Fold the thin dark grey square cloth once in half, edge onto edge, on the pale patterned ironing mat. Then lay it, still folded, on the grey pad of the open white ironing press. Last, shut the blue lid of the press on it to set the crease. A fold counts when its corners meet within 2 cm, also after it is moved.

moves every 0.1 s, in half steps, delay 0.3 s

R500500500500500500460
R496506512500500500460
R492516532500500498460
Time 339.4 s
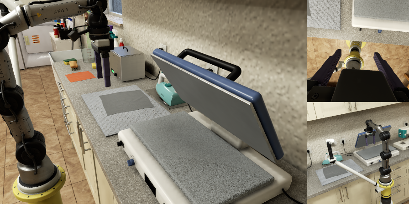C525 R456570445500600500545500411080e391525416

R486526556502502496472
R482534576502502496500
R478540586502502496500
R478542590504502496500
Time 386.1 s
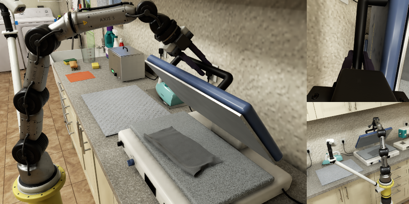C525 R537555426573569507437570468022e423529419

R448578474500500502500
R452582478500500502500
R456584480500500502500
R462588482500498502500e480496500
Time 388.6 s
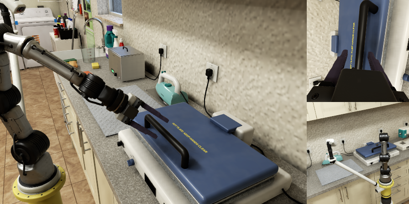C525 R503595412578562510443577472050e391528419

R490448498
R496472500
R498492500
R500498500
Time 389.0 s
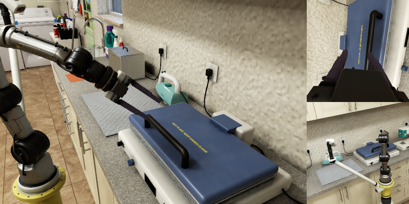C525 R498578411578562509442577472050e380527422

hold
hold
hold
hold
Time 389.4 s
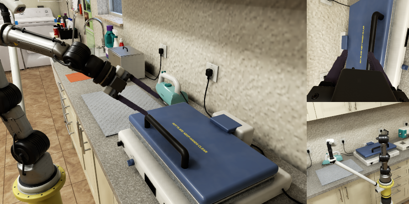C525 R497576411578562509442577472050e378527422

hold
hold
hold
hold
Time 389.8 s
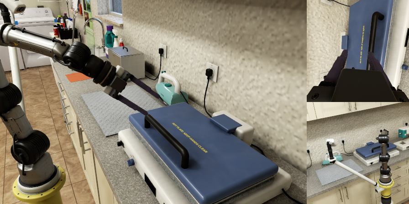C525 R497576411578562509442577472050e378527422

hold
hold
hold
hold
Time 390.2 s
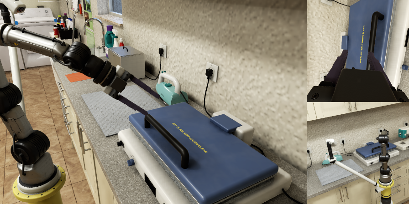C525 R497576411578562509442577472050e378527422

done
